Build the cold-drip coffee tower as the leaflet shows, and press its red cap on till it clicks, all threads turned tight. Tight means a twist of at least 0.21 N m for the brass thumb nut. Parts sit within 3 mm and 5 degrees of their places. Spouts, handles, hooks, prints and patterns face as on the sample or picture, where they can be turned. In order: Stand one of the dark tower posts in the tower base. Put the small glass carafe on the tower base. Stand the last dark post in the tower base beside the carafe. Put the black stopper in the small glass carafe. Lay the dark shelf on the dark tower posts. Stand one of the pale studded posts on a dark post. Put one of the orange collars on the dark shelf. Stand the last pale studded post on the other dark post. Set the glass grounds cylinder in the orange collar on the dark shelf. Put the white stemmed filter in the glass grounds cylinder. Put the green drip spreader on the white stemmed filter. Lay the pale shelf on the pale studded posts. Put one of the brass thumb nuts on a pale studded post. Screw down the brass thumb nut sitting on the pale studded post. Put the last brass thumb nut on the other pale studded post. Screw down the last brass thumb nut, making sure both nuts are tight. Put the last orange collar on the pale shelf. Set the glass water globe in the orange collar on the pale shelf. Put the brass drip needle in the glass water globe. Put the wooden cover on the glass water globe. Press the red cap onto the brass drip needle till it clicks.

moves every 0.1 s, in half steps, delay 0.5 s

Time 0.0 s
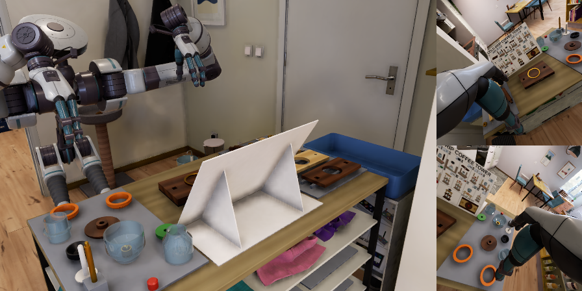C521 R397571472500600500559500419119t521486652i530630654m506630655e277560466 L468562585500600499441501581119t521514652i530370654m506370654e481570700

hold
R500496500e502508498 L500496500
R500484502e514514498 L500486502e504494494
R500472502e520512498 L498472502e504486492
R500460502e520502500 L498462500e504476488
R498454500498500500500e524498502 L498454500e510476480
R500448500e522490502 L500448500500500498500e508472480
R500454500e516482504 L500454500e506472486
R500458500e514478504 L500456500e504470488
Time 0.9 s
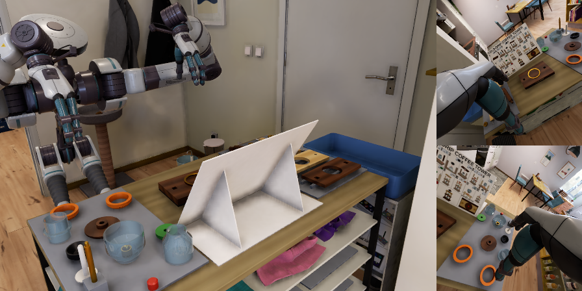C521 R397569472500600500559500419119t521486652i530630654m506630655e279561466 L468560586500600499441501581119t521514652i530370654m506370654e481570700

R500458500e512476504 L500460500e502468492
R500464500e510480504 L500462500e502472492
R500462500e510476504 L500460500e502470492
R500460500e510474504 L500460500e502470490
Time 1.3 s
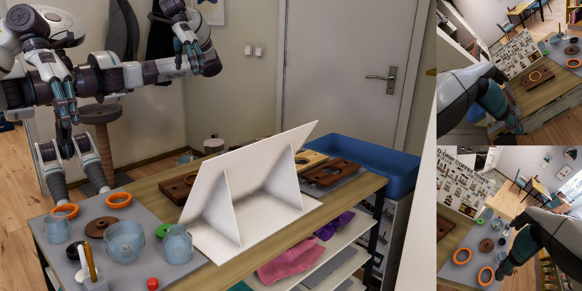C521 R397558472501600499559499419119t521486652i530630654m506630655e284560466 L467549586501600499441502581119t521514652i530370654m506370654e483563696

R500466500e508478504 L500466500e502474492
R500464500e508478504 L500464500e502472492
R502462500e510476504 L500462498e502470492
R500464500e510478504 L500464500e502474492
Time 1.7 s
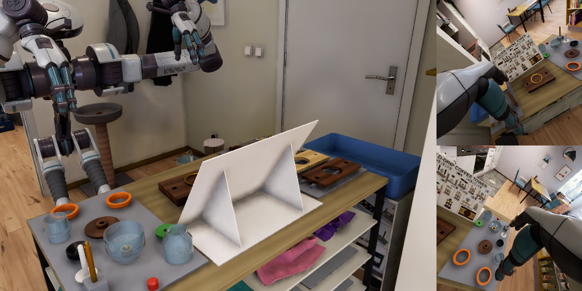C521 R397549472501600499559499419119t521486652i530630654m506630655e286555467 L468540586501600499441502581119t521514652i530370654m506370654e483556693

R500466500e508478504 L500466500e500476494
R500466500e506476506 L500466500e500472494
R500458500e510474506 L500458500e500468492
R500456500e512476508 L500458498e500468490
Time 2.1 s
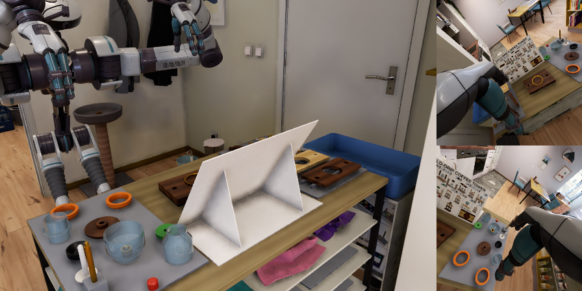C521 R397541472501600499559499419119t521486652i530630654m506630655e288550468 L467532586501600499441501581119t521514652i530370654m506370654e484550692

R502464500e512480508 L500462498e498466494
R502476498e508484510 L502474498e496468504
R502488498e510500508 L502486498e498484500
R500500498e514514504 Le500500494
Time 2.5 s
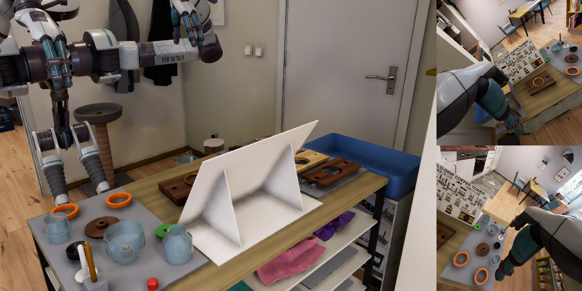C521 R397533472501600499559499419119t521486652i530630654m506630655e290545469 L468524586501600499441502581119t521514652i530370654m506370654e484544690

R500506498502500502500
L502498500500500500500
L500496500
R500496502
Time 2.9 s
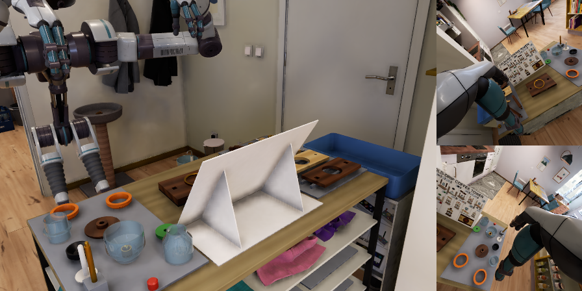C521 R397527472501600499559499419119t521486652i530630654m506630655e292542471 L468518585501600499441502581119t521514652i530370654m506370654e483538690

hold
B503505502
B508511504
B513518506
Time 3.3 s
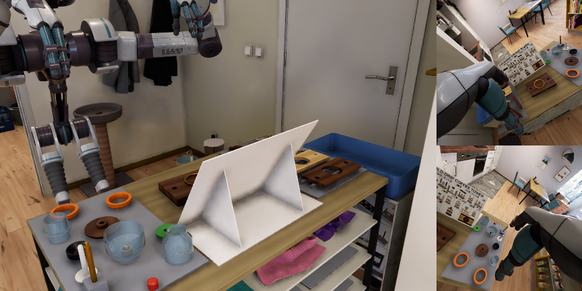C521 R397528471500600500559500419119t521486652i530630654m506630655e293544471 L468519585501600499441501581119t521514652i530370654m506370654e484539689

L512504500500500502500 B517525508
L510504500 B520530510
B522533511
B524535512
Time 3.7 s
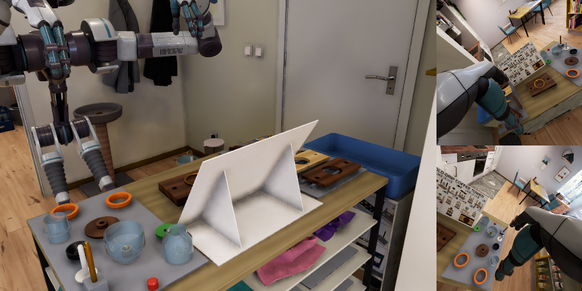C521 R399527472500600500559500419119t521486652i530630654m506630655e296544471 L469518586501600499441501581119t521514652i530370654m506370654e486539690

B524535512
B523534511
L500500500 B521531510
B519527509
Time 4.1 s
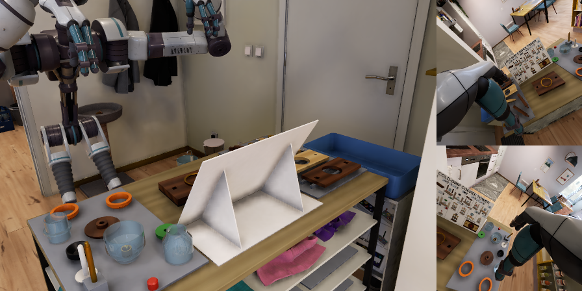C521 R419528475500600500561500421119t521486652i530630654m506630655e315544471 L486519591500600499439501579119t521514652i530370654m506370654e499539695

B515522508
B510516506
B505508503
hold
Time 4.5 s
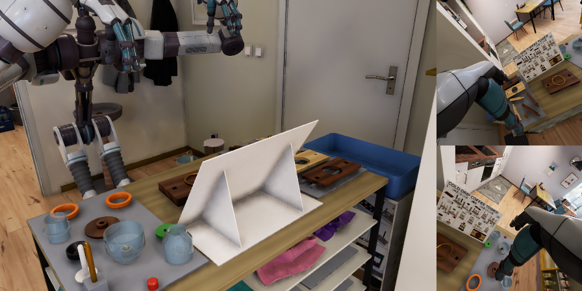C521 R442528479500600500564500423119t521486652i530630654m506630655e338543472 L505519597500600499436501577119t521514652i530370654m506370654e514539701

R492498498500500498500
hold
hold
R504500502
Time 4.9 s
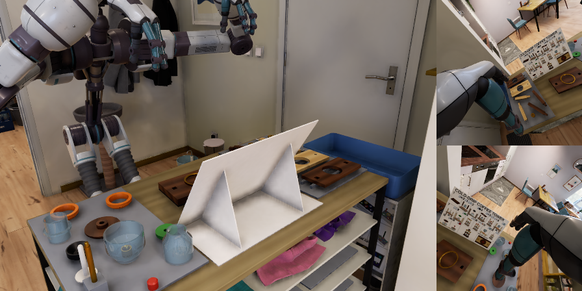C521 R454528482499600500565500424119t521486652i530630654m506630655e348543473 L515519601500600499435501576119t521514652i530370654m506370654e521539705

hold
hold
hold
hold
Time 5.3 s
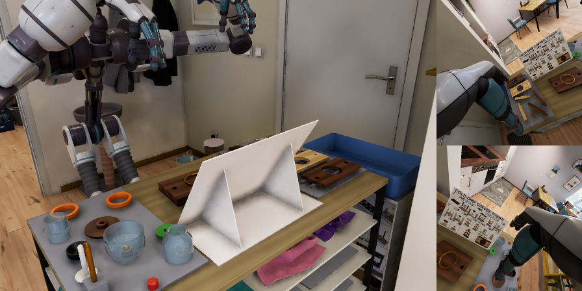C521 R452528481500600500565500424119t521486652i530630654m506630655e349544472 L513518601501600499435501576119t521514652i530370654m506370654e521539705

hold
hold
hold
Li502500500m501500500
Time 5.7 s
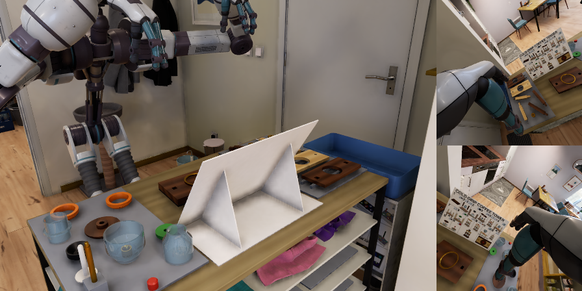C521 R453528482500600500565500424119t521486652i530630654m506630655e349544473 L514519601500600499435501576119t521514652i530370654m506370654e521539705

Li503500500m502500500
Li503500500m503500500
hold
hold
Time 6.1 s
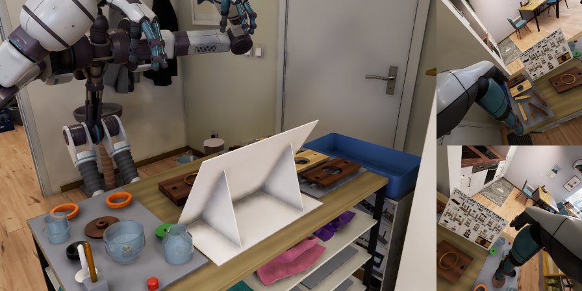C521 R453528482500600500565500424119t521486652i530630654m506630655e349544473 L514519601500600499435501576119t521514652i530370654m506370654e521539705

hold
hold
R504508486t500501501i500499501m500498500e486490498 L504510492500502500500t500499500i500504501m500502500e496494510
R510520472t500505501i500495501m500495500e470478494 L508526482500504500500t500495501i500508501m500505500e490492518
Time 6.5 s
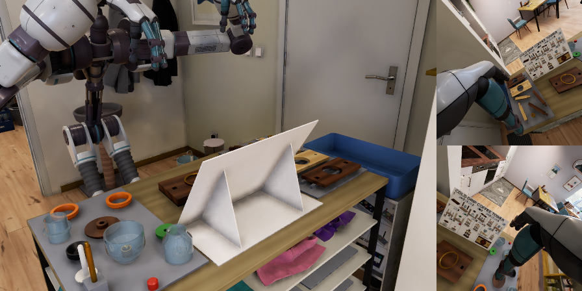C521 R453528482500600500565500424119t521486652i530630654m506630655e349544473 L514519601500600499435501576119t521514652i533371654m508370654e521539705

R514546456t500508501i500492501m500492500e452476494 L512550470500512502500t500492501i500510500m500508500e490500528
R518570444t500510501i500491500m500490500e458502496 L514572464500522506500t500490501i500510500m500510500
R522586436500500498500t500512501i500495499m500489500e468532498 L516582462498530508500t500490500i501510500m500511500
R524592436i500497498m500489500e478546500 L516586462498534508500t500490500i501510500m500511500
R524596438i500496499m500489500e482548502 L516586464498536508500t500490500i500511500m500511500
R522590438498500498500t500501498i500493499m500489500 L516582466498536508500t500489500i500510500m500511500
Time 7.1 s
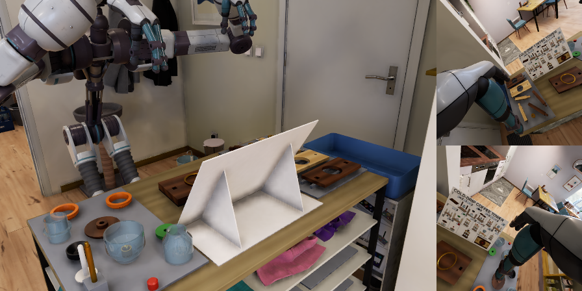C521 R454530478500600500565500424116t521489652i530624655m506627654e344540472 L515522598500600499437501577115t522510653i533377655m509373654e520538708

R520594438t500505499i500491500m500489500 L516584466498536508500t500489500i500511500m500511500
R520594438498500498500t500508500i500490500m500495500e496560508 L514586466498536508500t500489500i500511500m500511500
R520596438t500510500i500490500m500495500 L514584464500536508500t500489500i500511500m500511500
R522598440498500498500t500510500i500496500 L516584464500536506500t500490500i500511500m500511500
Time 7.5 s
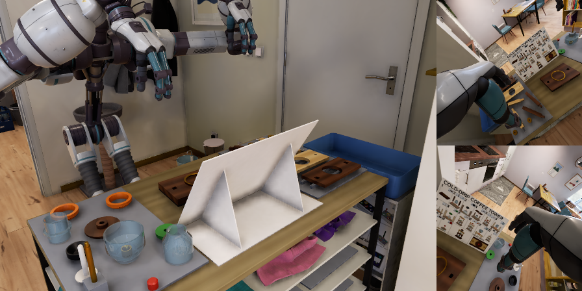C521 R458546467500600500565500424092t521502655i530616655m506615654e340545471 L517537591496600500452498588091t522499653i534389655m509385654e518542713

R522596440t500503500i500496500m500497500 L516584464498536508500t500491500i500505500m500510500
R522596442498500498500t500503500 L514584466498534508500t500491500i500504500m500505500
R520594442t500502500m500499500e506534510 L514582468500534508500t500498500m500504500
R520598444498500498500t501513499i500492499m500495499e506532510 L514584468500536506500t500497500e508558446
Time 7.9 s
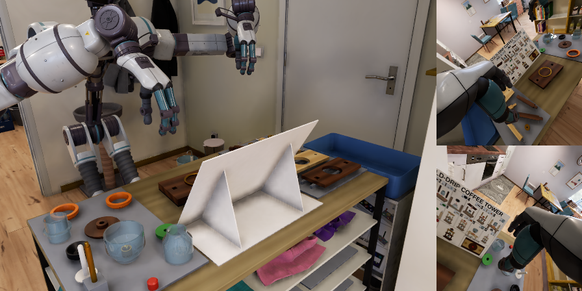C521 R463567452500600499565499424074t521509653i530604655m506602654e338558473 L520557583490599502480496598060t522484653i534405655m509401654e518549712

R518596444t500501500i501500500m500499500e510534510 L514584466500536506500i500502500
R518596452498500498500t500499500i500502500m500501500e512536512 L514586464500536508500t500489498i499506499m500505498
R514576466 L514582466500534508500t500498500i499500500m501500500
R506556482 L512582468500534506500i500498500m500499500
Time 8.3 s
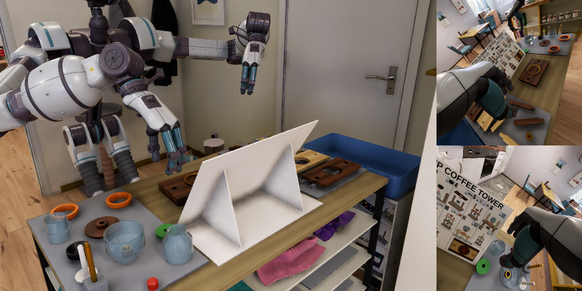C521 R468587439501600499565499424063t521515653i530599655m506599655e340566475 L523574576485599505506496600040t522472653i534413655m509412654e520558704

R502530494 L512584468500536506500m500498501
L512584468500536506500
R500500500 L512586468500530506500
L512586470500524504500
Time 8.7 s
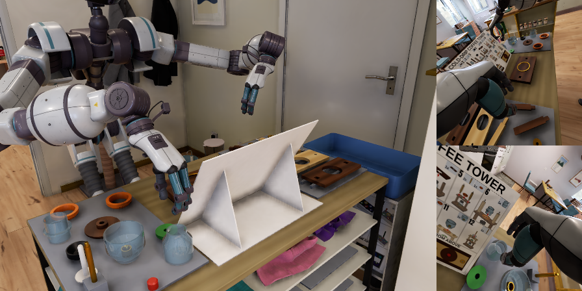C521 R471606428501600499565498424059t521519653i530598655m506598654e343572477 L526592569482598509533498594030t522467652i533417654m509416653e521570691

L508572478500514500500
R500500500 L504550488502506498500e498512482
L502526498
hold
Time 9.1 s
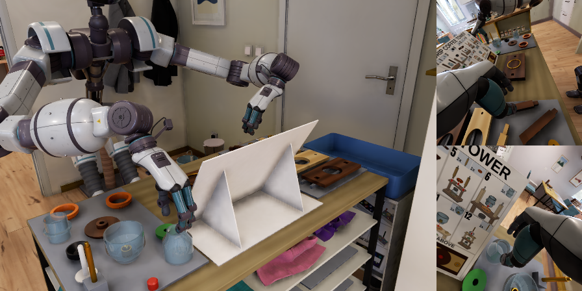C521 R472612427502600498565497424060t521518653i530598654m506598654e343574478 L529610562480597513556500583035t522469653i533414654m509414654e520581676

hold
hold
hold
hold
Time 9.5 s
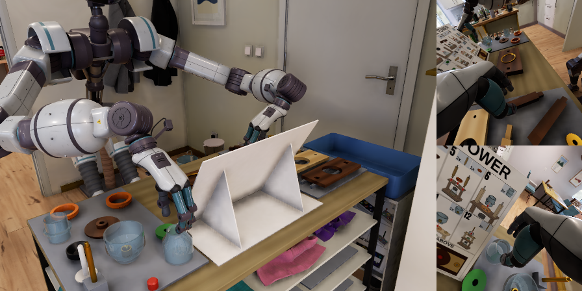C521 R472612427502600498565497424060t521518653i530598654m506598654e343574478 L530623558479597516563501578035t522469653i534414654m509414654e519585670

L500512498
L500526496498500500500
L500540496
L502542498
